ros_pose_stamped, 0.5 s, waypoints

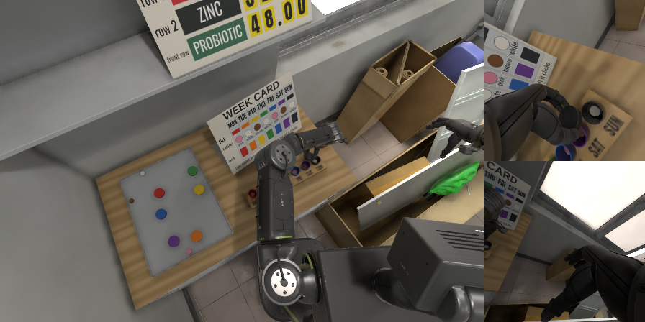R 419 -315 372, 0 0 -100, 100 0 0, 81, tips 13 -10 103, 18 89 104, 3 90 105, -11 90 102, -24 88 86. L 526 -17 78, -44 8 -89, -88 -25 41, 39, tips 13 -14 104, 20 -66 106, 5 -66 105, -8 -35 49, -18 -34 44. Base. Camera 122 282 1009, 39 0 -92, -6 -100 -3
right_pose: {position: {x: 0.4191, y: -0.3151, z: 0.3716}, orientation: {x: -0.708, y: -0.707, z: 0.000, w: 0.001}}
right_gripper: {position: 0.0806}
right_thumb: {thumb_x: 0.0126, thumb_y: -0.0104, thumb_z: 0.1033}
right_index: {index_x: 0.0177, index_y: 0.0890, index_z: 0.1043}
right_middle: {middle_x: 0.0033, middle_y: 0.0896, middle_z: 0.1053}
right_ring: {ring_x: -0.0105, ring_y: 0.0899, ring_z: 0.1022}
right_little: {little_x: -0.0237, little_y: 0.0879, little_z: 0.0858}
left_pose: {position: {x: 0.5264, y: -0.0166, z: 0.0783}, orientation: {x: 0.763, y: -0.604, z: -0.203, w: 0.107}}
left_gripper: {position: 0.0393}
left_thumb: {thumb_x: 0.0126, thumb_y: -0.0140, thumb_z: 0.1045}
left_index: {index_x: 0.0202, index_y: -0.0658, index_z: 0.1055}
left_middle: {middle_x: 0.0048, middle_y: -0.0660, middle_z: 0.1052}
left_ring: {ring_x: -0.0083, ring_y: -0.0345, ring_z: 0.0487}
left_little: {little_x: -0.0180, little_y: -0.0342, little_z: 0.0437}
base: {forward: 0.0000, left: 0.0000, turn_left: 0.000}

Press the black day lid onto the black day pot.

right_thumb: {thumb_x: 0.0125, thumb_y: -0.0103, thumb_z: 0.1033}
right_index: {index_x: 0.0178, index_y: 0.0890, index_z: 0.1043}
left_pose: {position: {x: 0.5173, y: -0.0441, z: 0.0716}, orientation: {x: 0.728, y: -0.684, z: -0.043, w: 0.022}}
left_gripper: {position: 0.0248}
left_thumb: {thumb_x: 0.0140, thumb_y: -0.0297, thumb_z: 0.1017}
left_index: {index_x: 0.0190, index_y: -0.0579, index_z: 0.1045}
left_middle: {middle_x: 0.0049, middle_y: -0.0591, middle_z: 0.1038}
left_ring: {ring_x: -0.0084, ring_y: -0.0347, ring_z: 0.0484}
left_little: {little_x: -0.0179, little_y: -0.0347, little_z: 0.0430}
base: {forward: 0.0001, left: -0.0002, turn_left: 0.000}
